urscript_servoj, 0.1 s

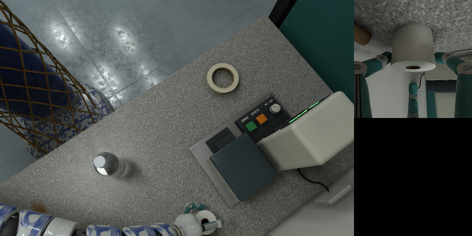R joints 11 27 -27 0 14 -16 -92, 855 373 61, 27 61 -74, -65 68 33, 76, tips 0 -48 147, 40 25 147, -37 21 147. Torso joints 599. Camera 715 348 939, -20 14 -97, 57 82 0
servoj([0.1885, 0.4776, -0.4681, 0.0044, 0.2524, -0.2827, -1.6143])
rq_move(119)
set_thumb([0.000, -0.048, 0.147])
set_index([0.040, 0.025, 0.147])
set_middle([-0.037, 0.021, 0.147])
set_torso([0.599])

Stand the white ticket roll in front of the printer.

servoj([0.1867, 0.4775, -0.4669, 0.0046, 0.2528, -0.2829, -1.6144])
rq_move(158)
set_thumb([0.000, -0.037, 0.145])
set_index([0.027, 0.015, 0.144])
set_middle([-0.027, 0.015, 0.144])
